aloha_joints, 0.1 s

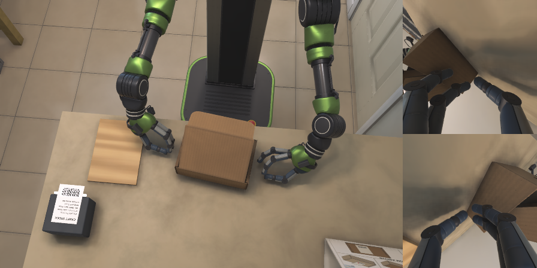R joints 9 -3 85 13 -49 -101, 554 -173 35, 45 70 -56, -34 71 61, 7, tips 0 -13 145, 12 12 147, -12 11 147. L joints 12 6 69 42 -42 -138, 591 153 37, 34 -85 -41, 64 52 -56, 20, tips 0 16 145, 12 -38 147, -12 -5 146. Torso joints 781. Base. Camera 947 14 1193, -37 -7 -93, -13 99 -2
[0.216, 0.105, 1.202, 0.738, -0.732, -2.411, 0.16, 0.000, 0.016, 0.145, 0.012, -0.038, 0.147, -0.012, -0.005, 0.146, 0.164, -0.053, 1.491, 0.222, -0.862, -1.766, 0.06, 0.000, -0.013, 0.145, 0.012, 0.012, 0.147, -0.012, 0.011, 0.147, 0.781, 0.000, 0.000, 0.000]

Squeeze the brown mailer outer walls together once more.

[0.214, 0.105, 1.203, 0.735, -0.731, -2.408, 0.12, 0.000, 0.012, 0.145, 0.012, -0.028, 0.147, -0.012, -0.011, 0.147, 0.163, -0.053, 1.489, 0.223, -0.861, -1.765, 0.06, 0.000, -0.013, 0.146, 0.012, 0.012, 0.147, -0.012, 0.011, 0.147, 0.781, 0.000, 0.000, 0.000]
